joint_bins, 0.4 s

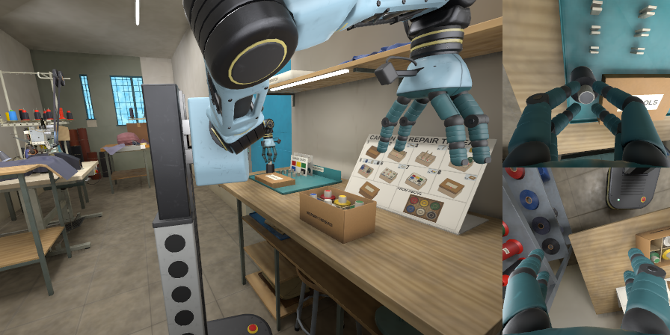R joints 30 114 -11 110 -63 101 104, 335 -440 296, 0 0 -100, 0 100 0, 112, tips 19 -66 131, 19 66 131, -19 66 131, -19 -66 131. L joints 101 88 -105 66 -81 88 -98, 384 624 101, 2 -12 -99, 25 -96 12, 16, tips 19 16 131, 19 -16 131, -19 -16 131, -19 16 131. Torso joints 671. Base. Camera -2 -739 354, 19 96 -20, 98 -20 -5

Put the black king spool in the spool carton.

128 128 128 128 128 128 128 255 128 128 128 128 128 128 128 128 128 128 128 128 126 129 128 129 128 125 128 36 128 128 128 128 128 128 128 128 128 128 128 128 128 128 128 128
